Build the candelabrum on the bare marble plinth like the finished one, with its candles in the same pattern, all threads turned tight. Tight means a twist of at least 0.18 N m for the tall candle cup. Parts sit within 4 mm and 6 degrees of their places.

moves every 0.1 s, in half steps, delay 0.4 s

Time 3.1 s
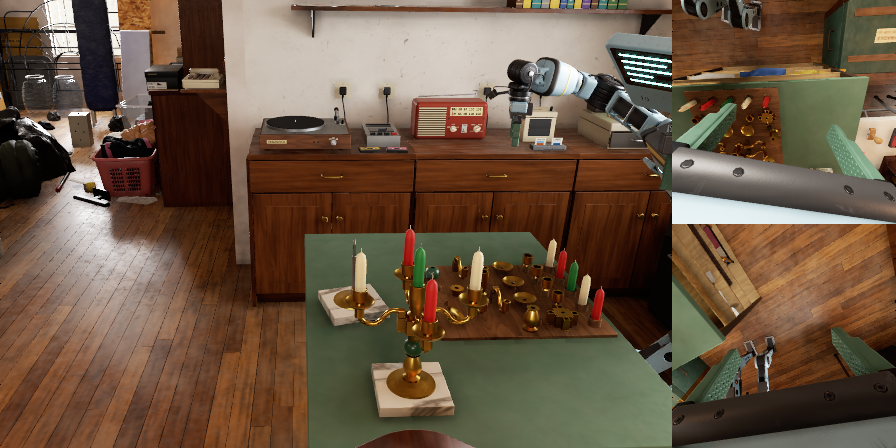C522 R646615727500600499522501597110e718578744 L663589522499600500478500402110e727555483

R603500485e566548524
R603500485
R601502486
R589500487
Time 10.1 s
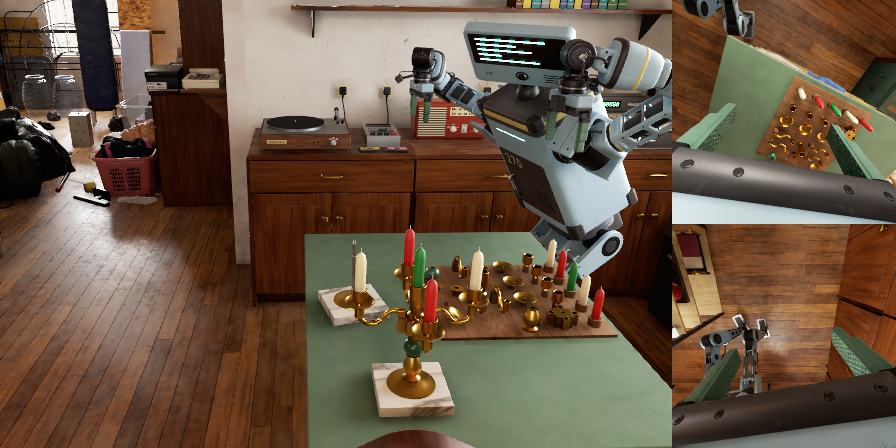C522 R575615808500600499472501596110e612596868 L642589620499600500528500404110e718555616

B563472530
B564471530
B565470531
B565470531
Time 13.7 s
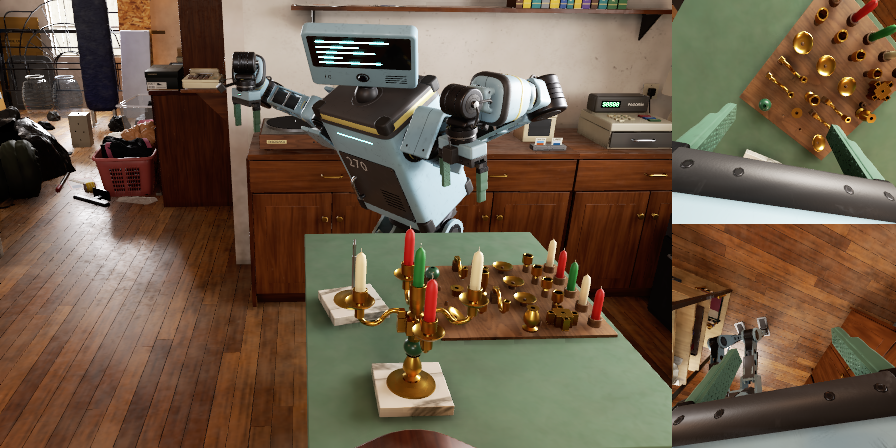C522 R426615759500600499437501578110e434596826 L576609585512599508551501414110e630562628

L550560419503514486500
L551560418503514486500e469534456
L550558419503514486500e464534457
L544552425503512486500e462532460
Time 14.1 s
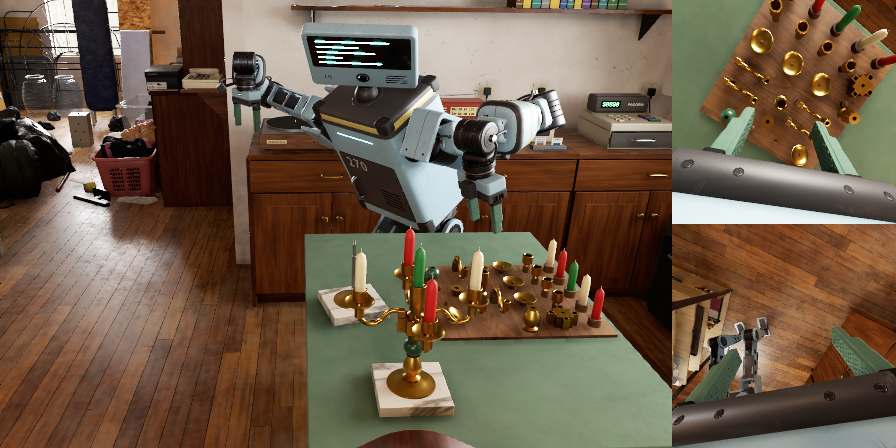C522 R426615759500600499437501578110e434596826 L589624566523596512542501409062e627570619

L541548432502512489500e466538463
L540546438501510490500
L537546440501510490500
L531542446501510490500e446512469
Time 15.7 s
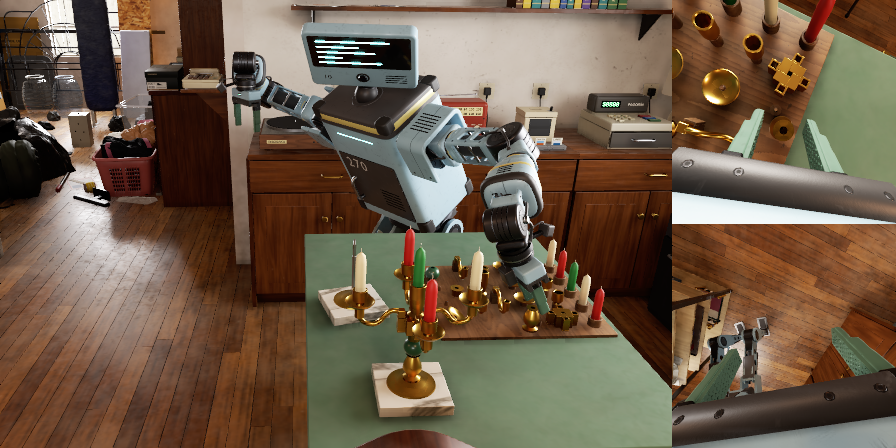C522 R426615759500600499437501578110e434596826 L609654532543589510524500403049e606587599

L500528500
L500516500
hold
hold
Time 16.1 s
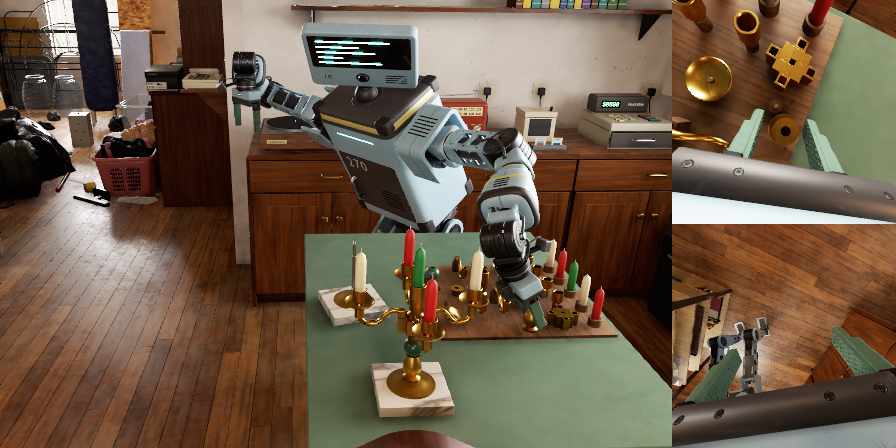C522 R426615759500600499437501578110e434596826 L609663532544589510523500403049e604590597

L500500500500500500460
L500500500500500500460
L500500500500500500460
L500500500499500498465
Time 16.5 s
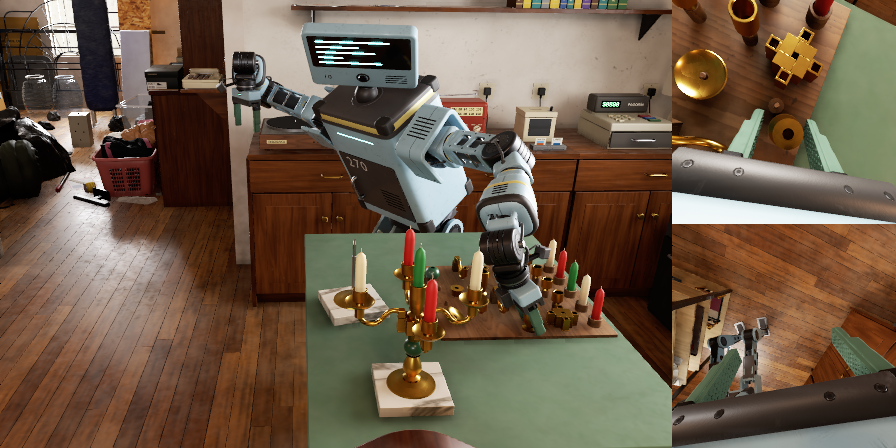C522 R426615759500600499437501578110e434596826 L609666532543589510524500403049e603591596

hold
L500500500500500500500
hold
hold
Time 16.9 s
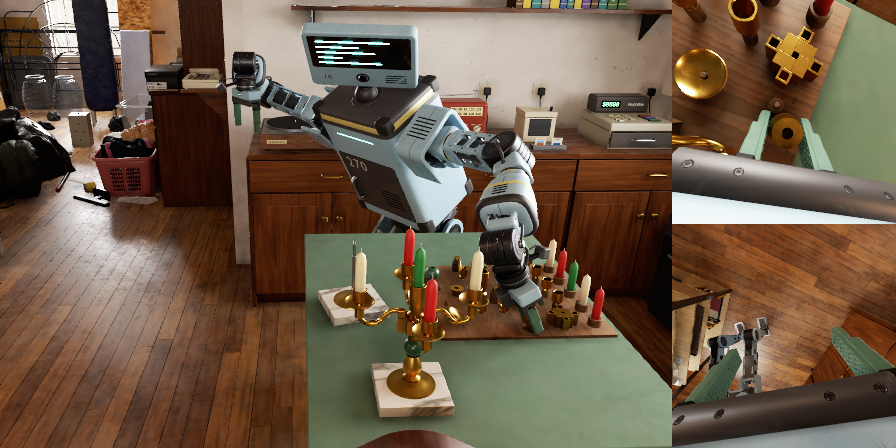C522 R426615759500600499437501578110e434596826 L608666532543589510524500403034e603591596

L500482500
L500462500
L496442501500502500500
L488434503500508500500
L466432506500522500500
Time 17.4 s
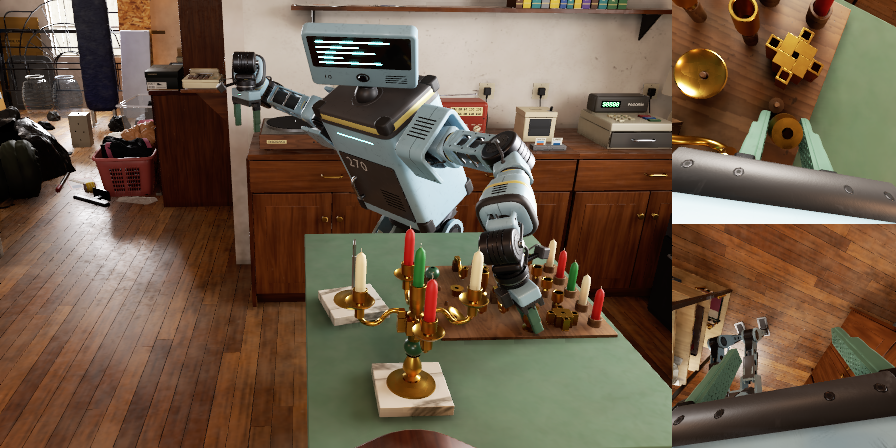C522 R426615759500600499437501578110e434596826 L608666532544589510524499403034e603591596

L441438512502538499500
L420450517502552499500e507456517
L405462520500562500500
L399466521500564500500
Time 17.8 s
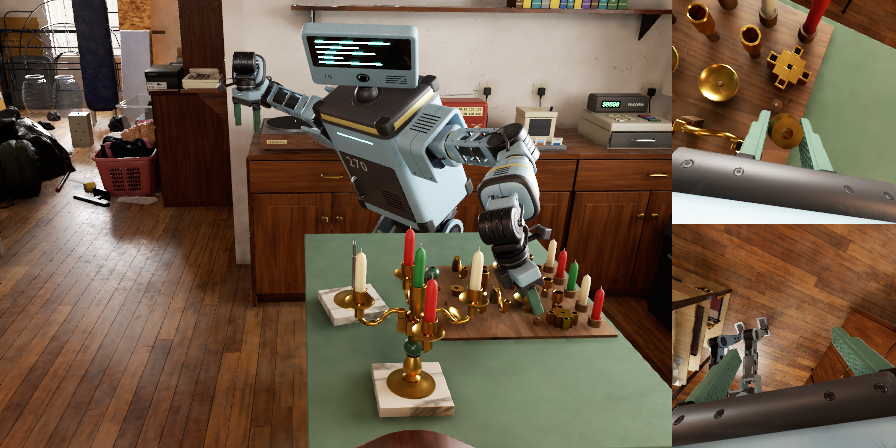C522 R426615759500600499437501578110e434596826 L607653532544590508519499402034e606587598

L396466521503564501500
L396466521503564501500
L395468522501566502500
L395466522501566502500
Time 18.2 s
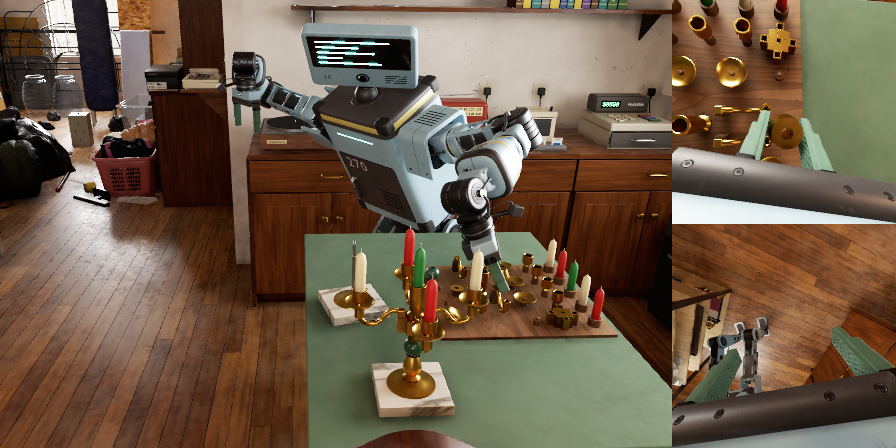C522 R426615759500600499437501578110e434596826 L588643536544589489478499402034e608578602

L395466522501566502500
L393466523500566500500
L394468524500564500500
L394466524501564502500
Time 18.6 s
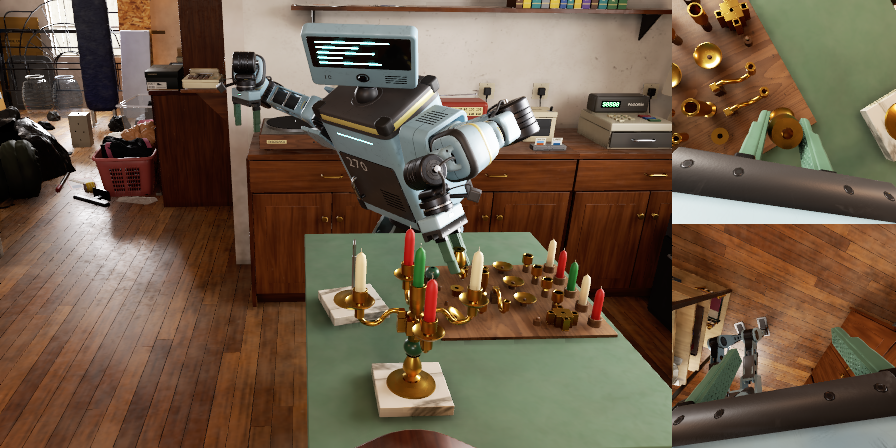C522 R426615759500600499437501578110e434596826 L566636540534589470434500425034e606572604

L394466524501564502500
L394466524501566502500
L397470525501564502500
L410476523501554502500
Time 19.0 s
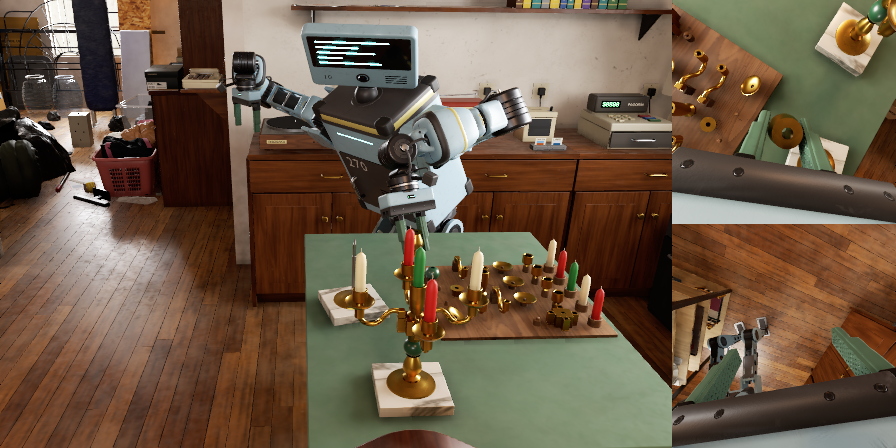C522 R426615759500600499437501578110e434596826 L542628546516589457406500465034e601567605

L429486520499542503500
L459502510499526503500
L485516503500510500500
L497514499
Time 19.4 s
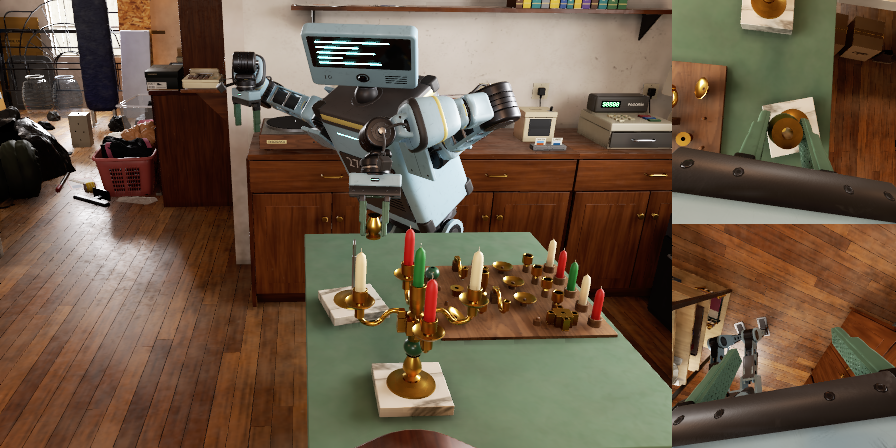C522 R426615759500600499437501578110e434596826 L522622551496589454400500508034e595564605

hold
L501500502
hold
L502500499
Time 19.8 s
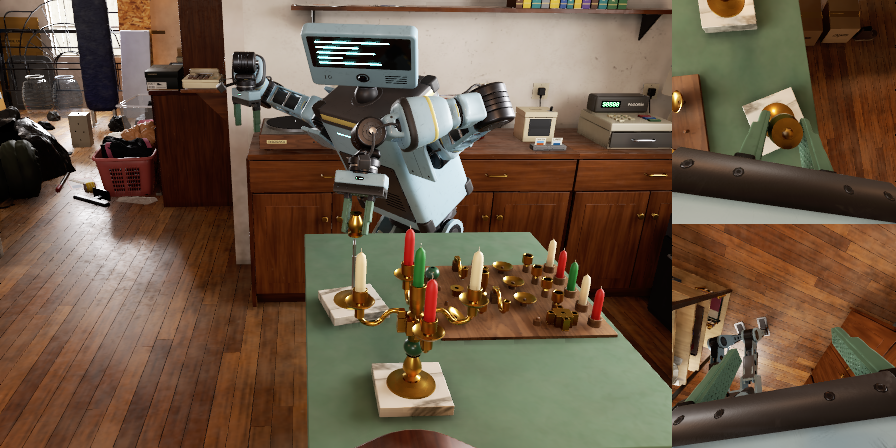C522 R426615759500600499437501578110e434596826 L512622553486589456404500529034e591564604

L501504497
L499508496
L501514497497500499500
L500520500
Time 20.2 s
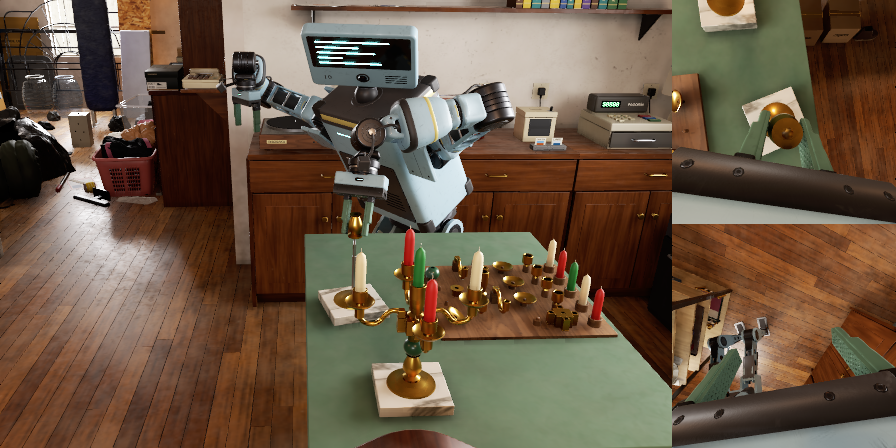C522 R426615759500600499437501578110e434596826 L512623553487589456404500529034e591564604

L500526500500500500500
L500530500
L500538500
L500544500
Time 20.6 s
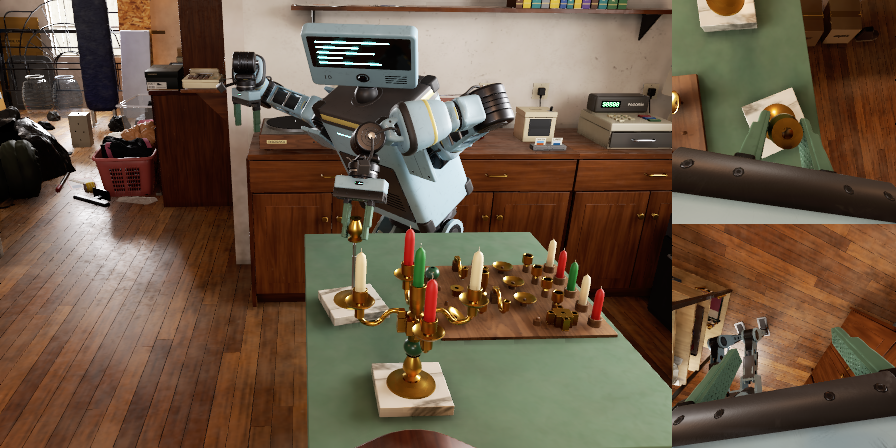C522 R426615759500600499437501578110e434596826 L512625553487588455404500528034e591564603

L501548502
L501548502
L501548502
L501550502
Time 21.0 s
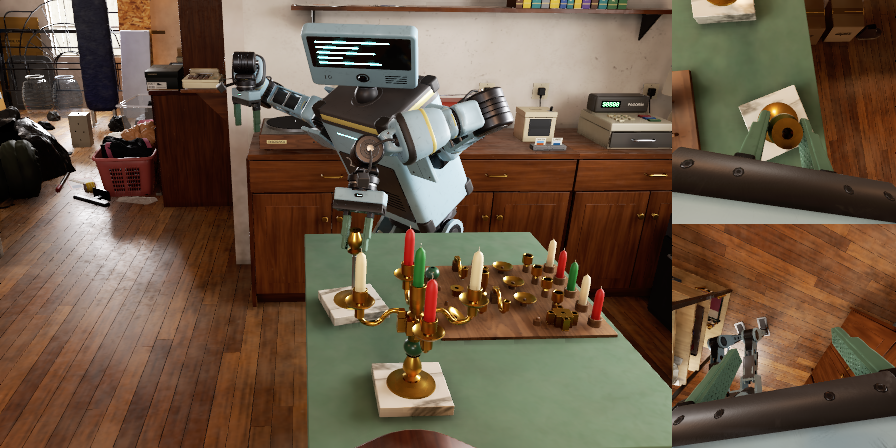C522 R426615759500600499437501578110e434596826 L512633553487589455404500528034e590566602

L501548502
L501548502
L501548502
L501548502
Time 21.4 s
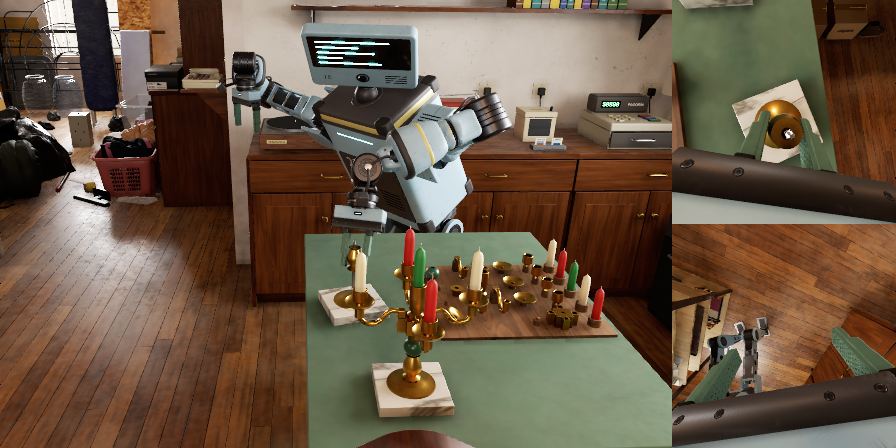C522 R426615759500600499437501578110e434596826 L512642553487588455404500528034e589569600

L501540502
L501528502
L500512500
hold
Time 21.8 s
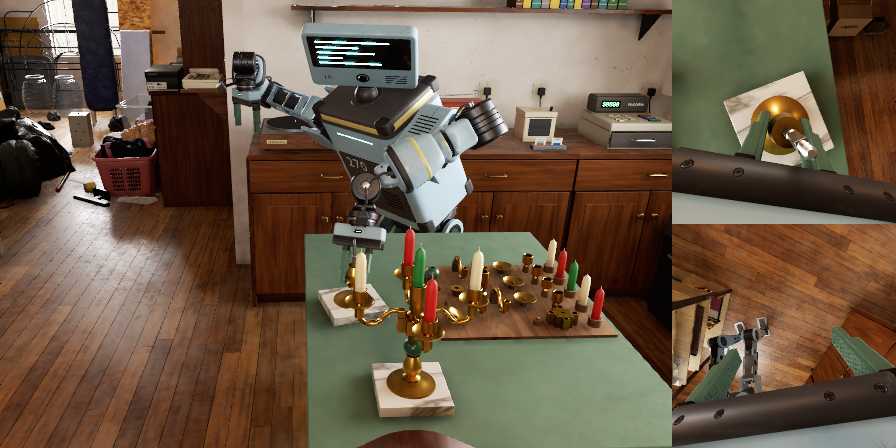C522 R426615759500600499437501578110e434596826 L512654553487589455404500528034e586573598

hold
hold
L500502500500500500516
hold
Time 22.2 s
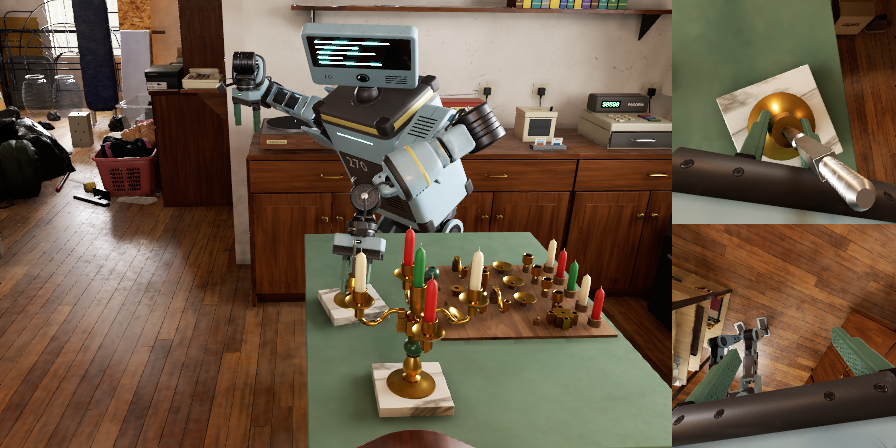C522 R426615759500600499437501578110e434596826 L512659553487588455404500528033e584575597

hold
hold
hold
hold
L505496516
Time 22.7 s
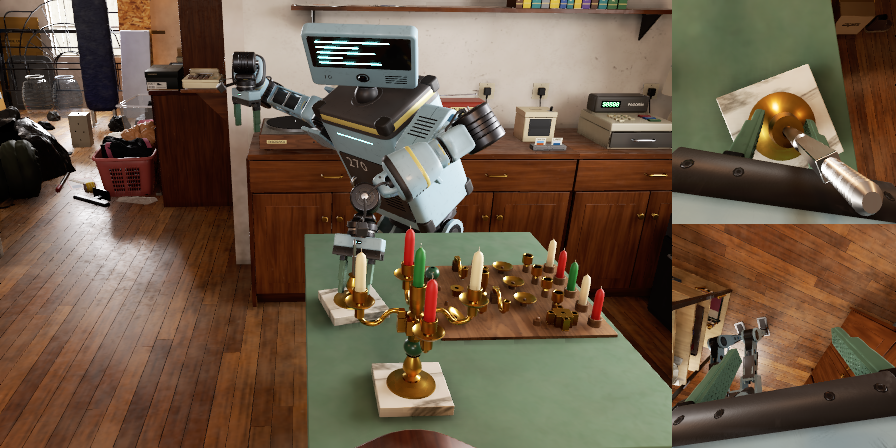C522 R426615759500600499437501578110e434596826 L512659553487588455404500528049e584575597

L511492536
L522488555502500499500
L535486563508500497500
L555490562518500495500
L574496557526500492500
L582498549532500491500
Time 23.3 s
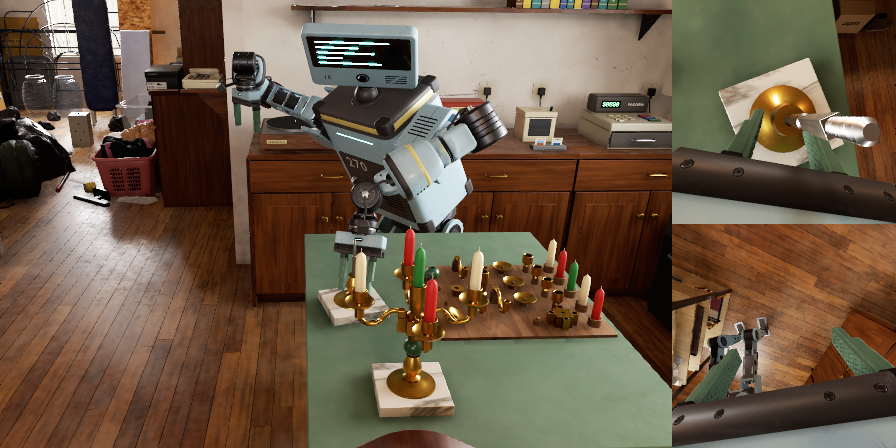C522 R426615759500600499437501578110e434596826 L513659556487588455404500528049e586574598

L584500543536500489500
L582500541536500489500
L580500541534500490500
L573500538532500491500e559562516
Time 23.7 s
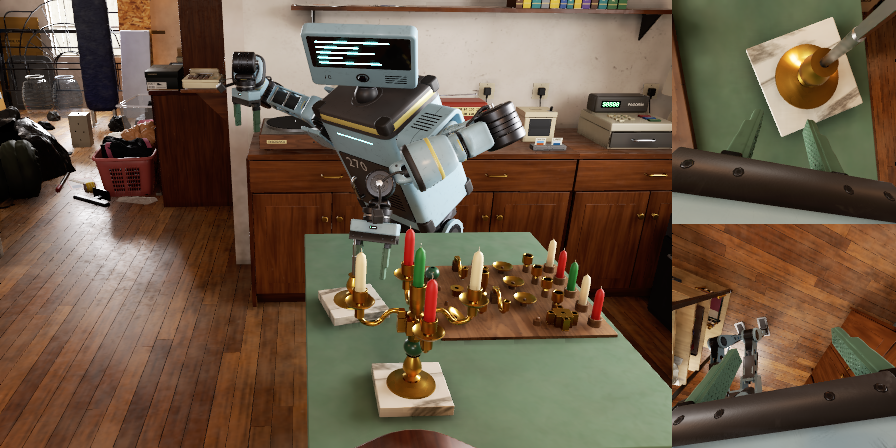C522 R426615759500600499437501578110e434596826 L524656569490593466404500529049e600575600

L563500533528500491500e537514519
L561498531526500492500e527472526
L569496531528500491500e527462530
L569498531528500491500e520466527
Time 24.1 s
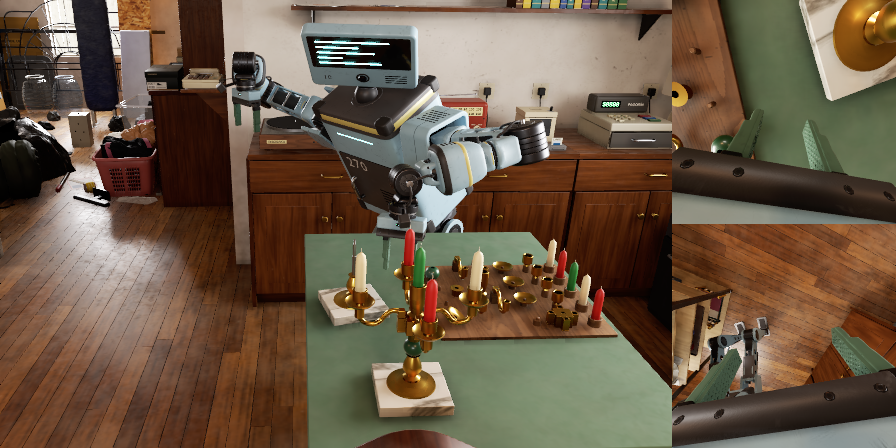C522 R426615759500600499437501578110e434596826 L540656578496599487404500529049e617587604

L548512521520500494500
L521522510509500496500
hold
L500506500
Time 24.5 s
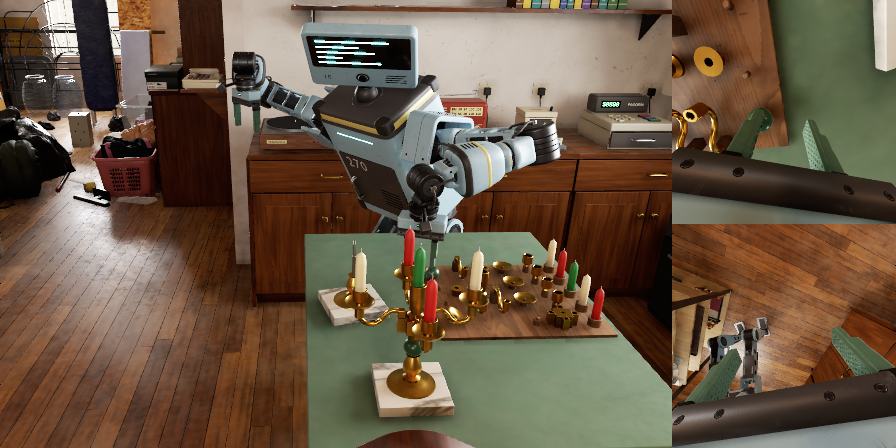C522 R426615759500600499437501578110e434596826 L556656586502599510404499529049e624585609

hold
hold
L503510501
L504522502
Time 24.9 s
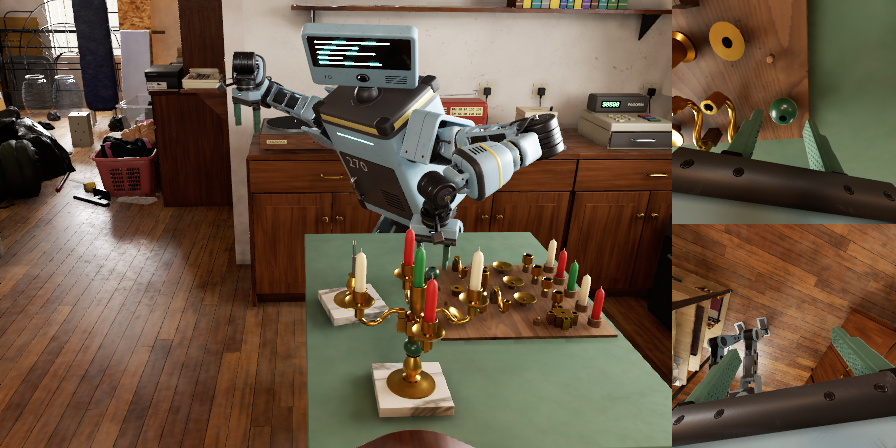C522 R426615759500600499437501578110e434596826 L562659589505598520404499529049e626583611

L504532502
L501534502
L500526500
L500516500
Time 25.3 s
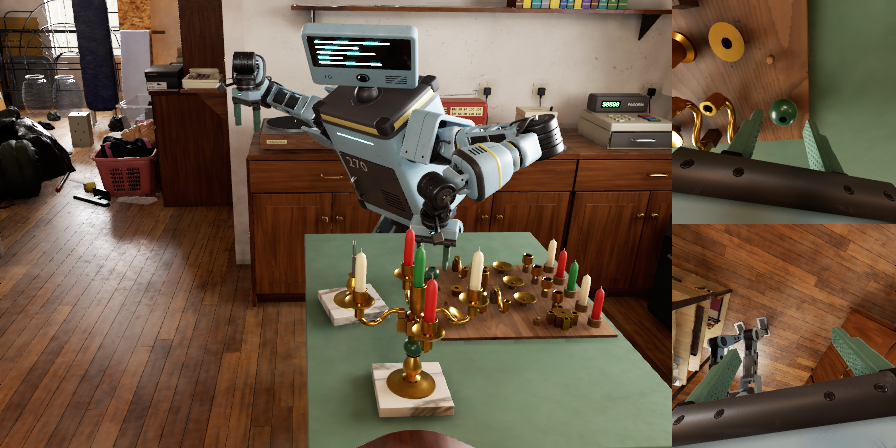C522 R426615759500600499437501578110e434596826 L563660589505598520404499529049e626583611

L500508500
L500504500499500498460
L500504500500500500460
L502504499500500500460
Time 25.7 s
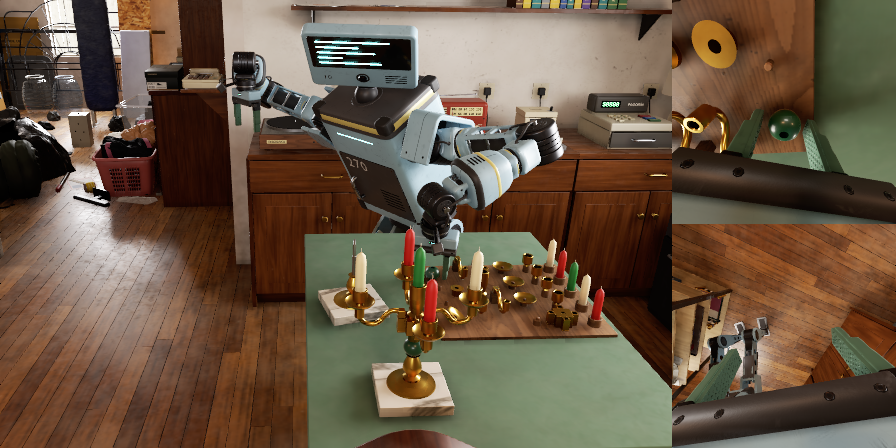C522 R426615759500600499437501578110e434596826 L563666589505598520404499529049e625586610

L503504501500500500466
hold
hold
hold
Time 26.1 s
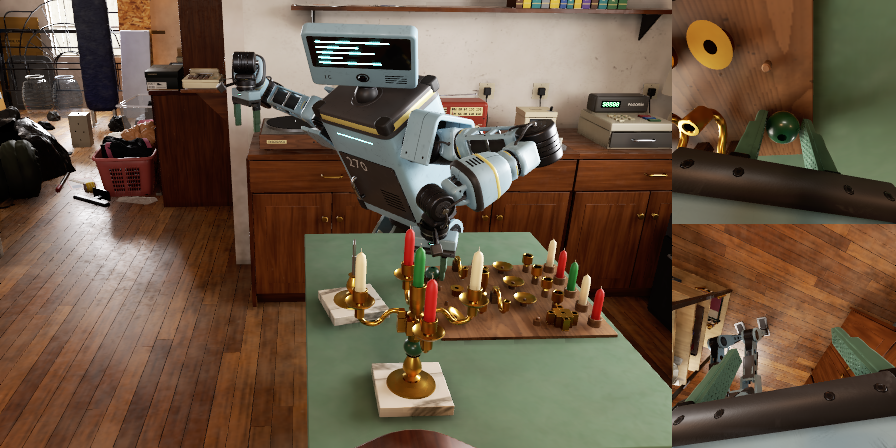C522 R426615759500600499437501578110e434596826 L563667589505598519404499529035e625586610

hold
L500484500
L495462496500496500500
L473442482500488500500
L453436469500480500500
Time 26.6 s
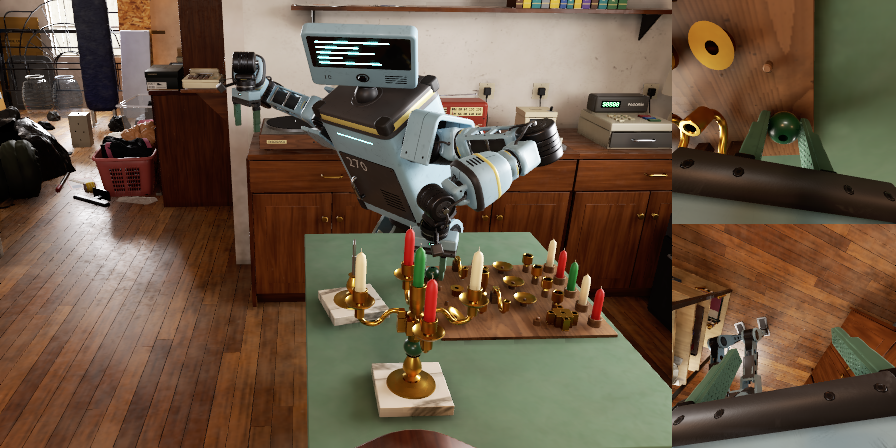C522 R426615759500600499437501578110e434596826 L563667589505598519404499529034e625586610

L454452470500482500500e485582469
L471472478500486500500e488564479
L482480483500488500500e482502488
L481480486500490500500e478460493
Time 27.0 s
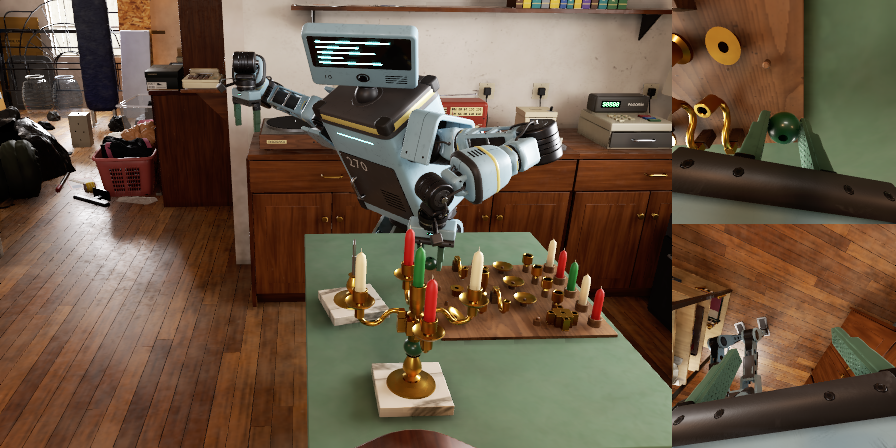C522 R426615759500600499437501578110e434596826 L559658587504598519403499523034e625586610

L474478486500492500500e473456492
L473480484500490500500
L471476478500486500500
L454456466498478501500
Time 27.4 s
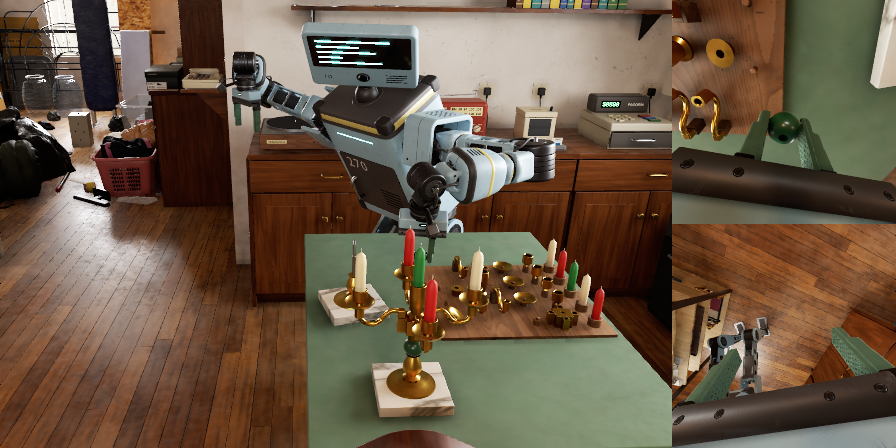C522 R426615759500600499437501578110e434596826 L553651582502598520401499512034e622596605

L433438453498470501500
L421432446500466500500
L421434446500466500500
L424434447498468501500
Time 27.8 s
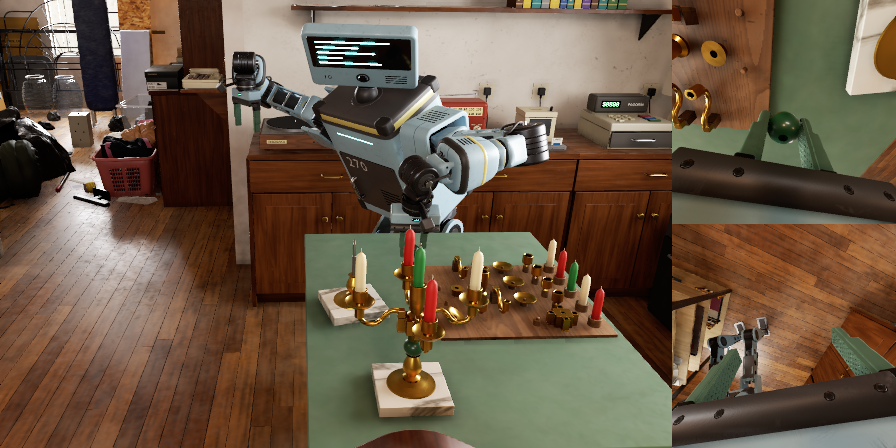C522 R426615759500600499437501578110e434596826 L547646578500598520400499503034e615585603

L424432447498468501500
L426434450498468501500
L431446454498470501500e417496495
L451480465498478501500e442514488
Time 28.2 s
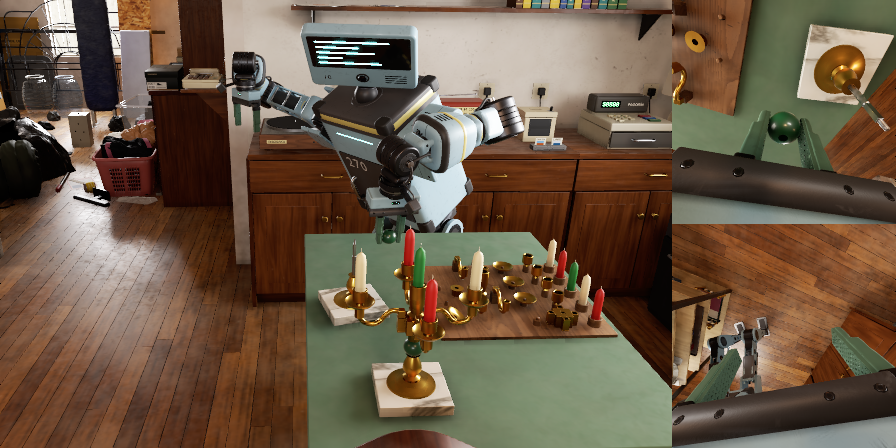C522 R426615759500600499437501578110e434596826 L530631567495598520402499478034e597571601

L471512478498486501500e471524485
L488524489
L498520497
L501512502500500500500
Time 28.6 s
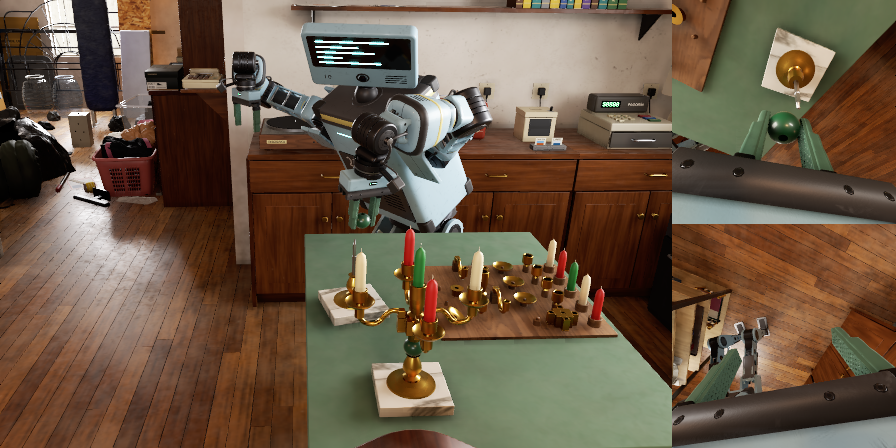C522 R426615759500600499437501578110e434596826 L514618557490598518410499457034e577567600

hold
L502500499
hold
L500500500
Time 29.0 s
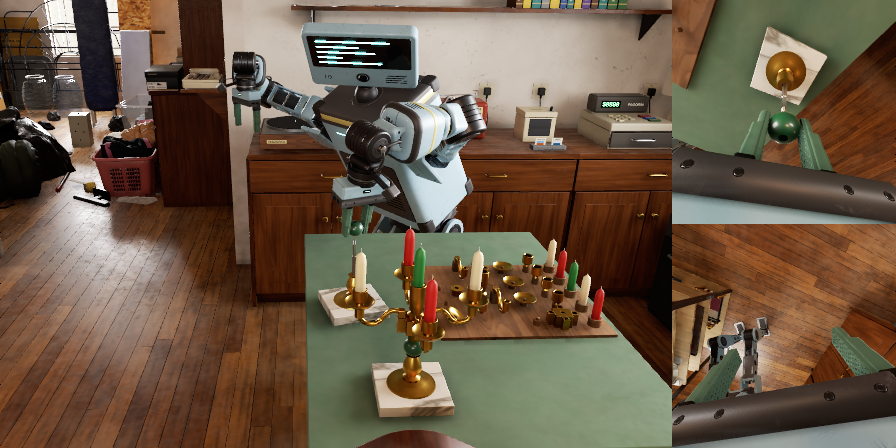C522 R426615759500600499437501578110e434596826 L512623555489598517411498454034e574570598

L500504500502500499500
L501508502
L499510503501500497500
L501512502
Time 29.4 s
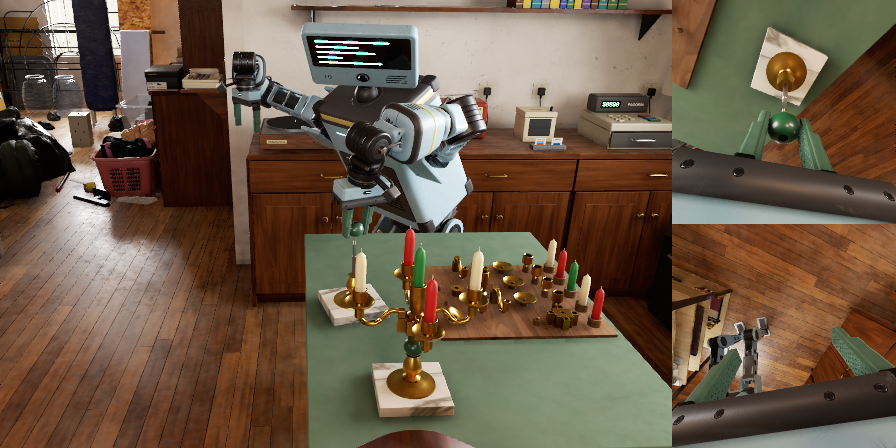C522 R426615759500600499437501578110e434596826 L512623555489598517412498453034e574570598

L501516502
L500522500
L500526500
L500528500
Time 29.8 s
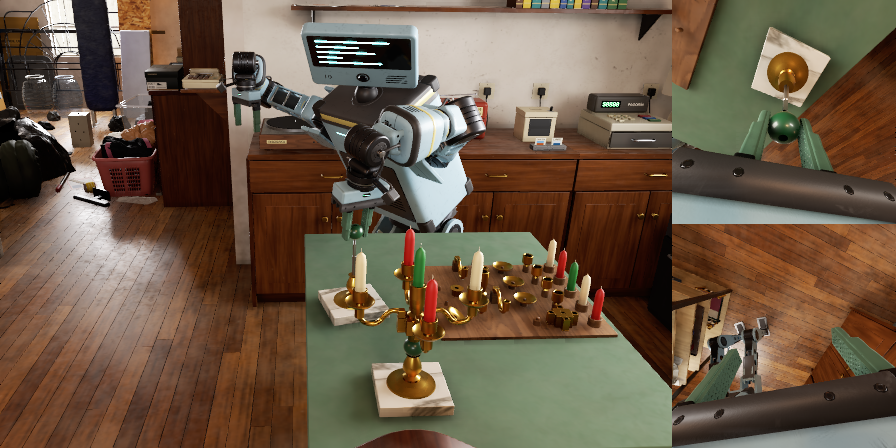C522 R426615759500600499437501578110e434596826 L512625555490598518411500453034e574571598

L500534500
L500542500
L501544502
L503544501
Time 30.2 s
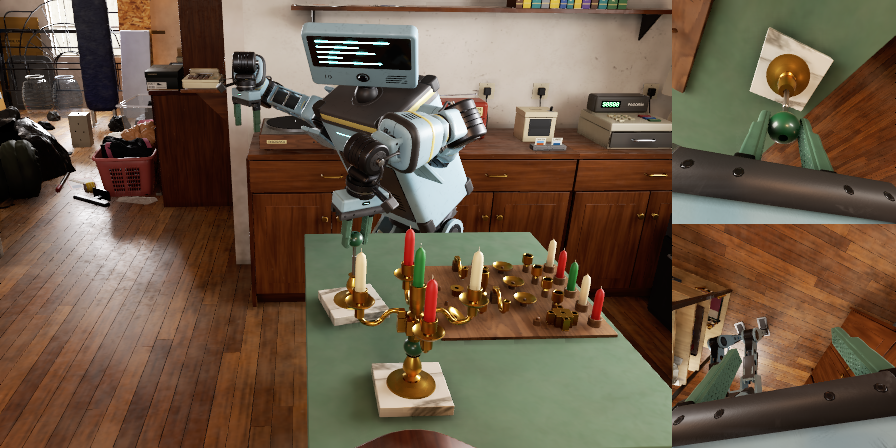C522 R426615759500600499437501578110e434596826 L512630555490598518412500453034e574572597

L500544500
L502542499
L502532499
L502520499
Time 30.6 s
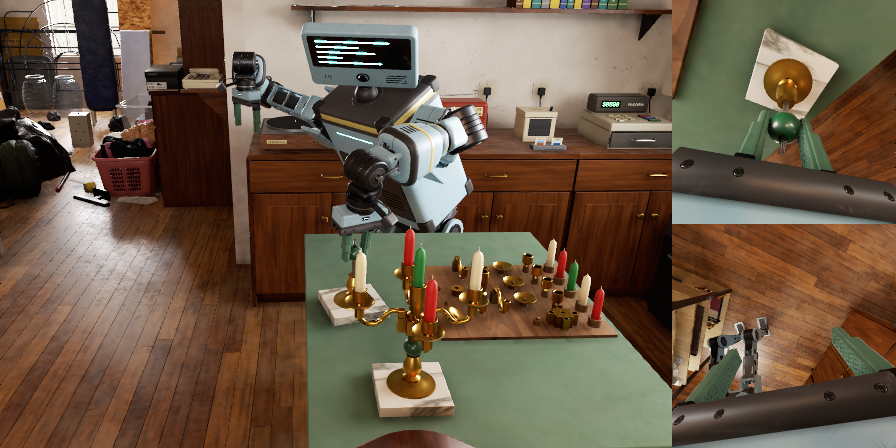C522 R426615759500600499437501578110e434596826 L512639555490598518412500453034e575575596

L501510502
hold
hold
L502502499500500500515
